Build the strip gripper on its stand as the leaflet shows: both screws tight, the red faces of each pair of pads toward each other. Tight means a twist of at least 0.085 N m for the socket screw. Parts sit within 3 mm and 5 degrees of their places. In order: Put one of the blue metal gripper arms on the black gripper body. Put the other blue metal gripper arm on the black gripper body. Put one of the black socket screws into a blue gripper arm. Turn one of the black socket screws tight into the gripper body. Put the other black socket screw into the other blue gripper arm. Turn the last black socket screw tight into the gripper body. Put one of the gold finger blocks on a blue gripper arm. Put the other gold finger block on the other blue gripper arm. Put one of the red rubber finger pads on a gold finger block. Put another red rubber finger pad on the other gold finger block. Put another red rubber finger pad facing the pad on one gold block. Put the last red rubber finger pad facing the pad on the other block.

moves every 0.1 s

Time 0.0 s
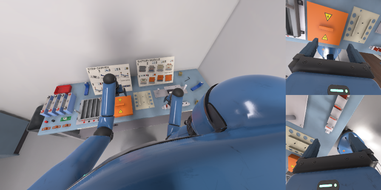C556 R561694354500599513573509432094e546653270 L453666359504599513598493521094e449636277

L500500500500500500496
R492498502501498499500 L495499493502497501500
R479494504503495497493 L486498483504493501490
R465491506505491495500 L476498472506489502500
R453488509506488494489 L468498463509485504491
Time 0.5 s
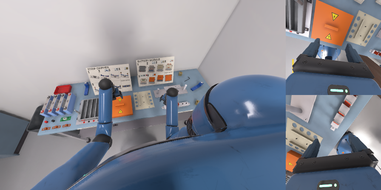C556 R550691356504598518580508440093e545653268 L446665350499598520594494532078e447641269

R447486511507487494500 L464497457510482505500
R446486511508487494493 L463497456509481506494
R446487512508487495500 L463497457508481507500
R446487513509486495496 L463497457508481508496
R445487513509486496500 L463497457508482508500
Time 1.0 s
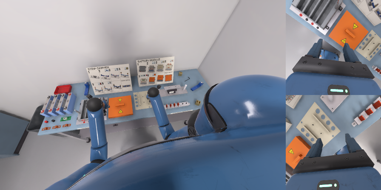C556 R520684363508594534593505464075e544653271 L426663326478592533578496562068e445651242

R445486512509486497496 L463497456508482509497
R444485512509487497500 L461497454507481509500
R444486512509487497495 L461497454506481509500
R445486512510487498500 L462496454505481510500
R447487512510487498500 L462496454505481511497
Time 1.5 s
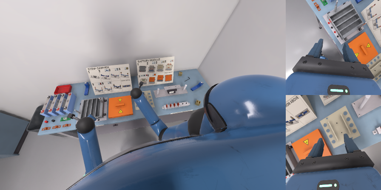C556 R493677369504586550599504486066e537652280 L407661304454583533555498583065e448653218

R452488511508488499500 L463496455504481511500
R459489509507490499496 L465497455503482511500
R469492507506493500500 L468497460502484510500
R477494505504494500500 L473497466502486509500
R486496503503496500500 L479497473501489507500
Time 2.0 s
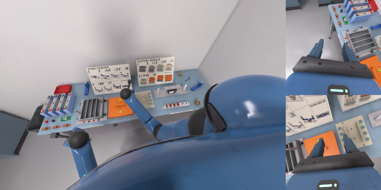C556 R472672373497580560600502503062e528650285 L389659281432571520527499596062e456650202

R494498501 L484498480501492505497
L491499488500495504497
L497500495500497502497
L499500500500499500497
L500500501500500500497
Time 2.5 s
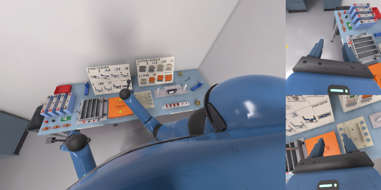C556 R470671373496579562600502504062e528650285 L384659276427567514519500598062e458649200

L500500500500500500497
hold
hold
hold
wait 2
B502504499
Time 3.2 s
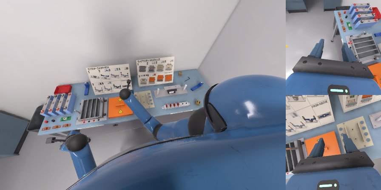C556 R470671373496579562600502504062e528650285 L385659275427567514519500598059e458649200

B504511497
B507518495
B510524494
B514531492
B516538490
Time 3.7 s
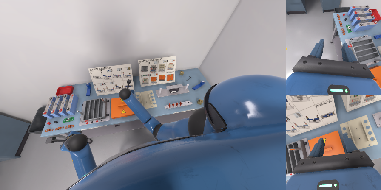C556 R470671373495579562600502504062e527650285 L384659276427567514519500598059e457649200

B519543489
B521548488
B522552486
B524556485
B526559485
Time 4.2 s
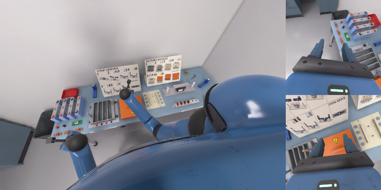C556 R470671373495579562600502504062e527650285 L384659275427567514519500598059e457649200

B527562484
B527564483
B528565483
B528565483
B528565483
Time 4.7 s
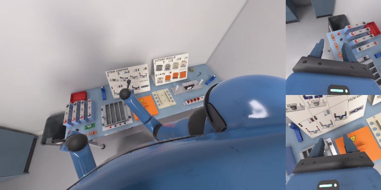C556 R471671373496579562600502504062e528650285 L385659275427567514519500598059e458649200

B527563483
B527561484
B525558485
B523555486
B522551487
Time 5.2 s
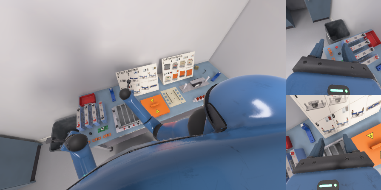C556 R471671373496579562600502504062e529650285 L385659275427567514519500598059e459649199

B520546488
B517540489
B514534491
B512528493
B510522494
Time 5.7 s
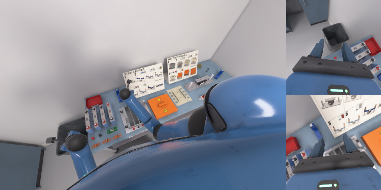C556 R471671373496579562600502504062e529650285 L385659275427567514519500598059e459649200

B506515496
B503508498
hold
hold
hold
